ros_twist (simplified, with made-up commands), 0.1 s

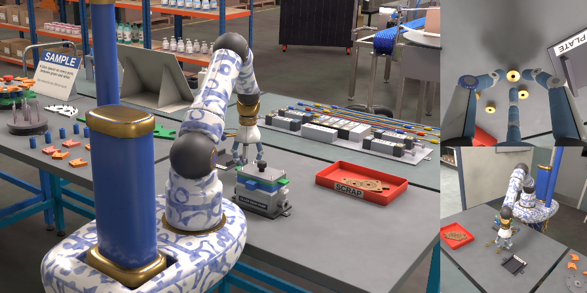R 558 198 37, -1 0 -100, 86 50 -1, 34, tips 0 -25 147, 22 12 146, -21 12 147. Base. Camera -877 -813 784, 73 57 -36, 62 -79 1

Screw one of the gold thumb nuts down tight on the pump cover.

twist: {linear: {x: 0.001, y: -0.008, z: -0.014}, angular: {x: 0.05, y: -0.06, z: -0.42}}
gripper: {position: 0.034}
thumb: {thumb_x: 0.000, thumb_y: 0.000, thumb_z: 0.000}
index: {index_x: 0.000, index_y: 0.000, index_z: 0.000}
middle: {middle_x: 0.000, middle_y: 0.000, middle_z: 0.000}
cmd_vel: {linear: {x: 0.000, y: 0.000}, angular: {z: 0.00}}
